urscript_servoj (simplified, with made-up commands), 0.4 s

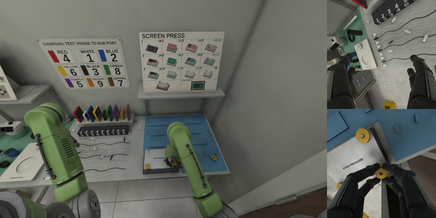R joints -26 -32 82 68 74 -164 -150, 393 -41 91, 0 0 -100, -33 -94 0, 3, tips 19 -10 146, 18 9 146, -18 9 146, -18 -10 147. L joints 33 -28 93 65 115 132 162, 417 505 223, 19 47 -86, -26 -82 -50, 126, tips 18 74 147, 18 -74 146, -18 -74 146, -18 74 147. Torso joints 668. Base. Camera 115 4 721, 74 3 -67, 4 -100 0
right: servoj([-0.4606, -0.5636, 1.4318, 1.1931, 1.2987, -2.8585, -2.6158])
right: rq_move(249)
right: set_thumb([0.019, -0.010, 0.146])
right: set_index([0.018, 0.009, 0.146])
right: set_middle([-0.018, 0.009, 0.146])
right: set_ring([-0.018, -0.010, 0.147])
left: servoj([0.5829, -0.4858, 1.6281, 1.1425, 2.0065, 2.2956, 2.8347])
left: rq_move(0)
left: set_thumb([0.018, 0.074, 0.147])
left: set_index([0.018, -0.074, 0.146])
left: set_middle([-0.018, -0.074, 0.146])
left: set_ring([-0.018, 0.074, 0.147])
set_torso([0.668])
set_base([0.000, 0.000, 0.0000])

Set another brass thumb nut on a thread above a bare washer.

right: servoj([-0.4600, -0.5706, 1.4274, 1.1877, 1.2375, -2.7923, -2.6775])
right: rq_move(250)
right: set_thumb([0.018, -0.008, 0.146])
right: set_middle([-0.018, 0.008, 0.146])
left: servoj([0.5829, -0.4868, 1.6247, 1.1450, 2.0086, 2.2926, 2.8371])
left: set_middle([-0.018, -0.074, 0.147])
set_torso([0.669])
set_base([0.000, 0.000, 0.0001])
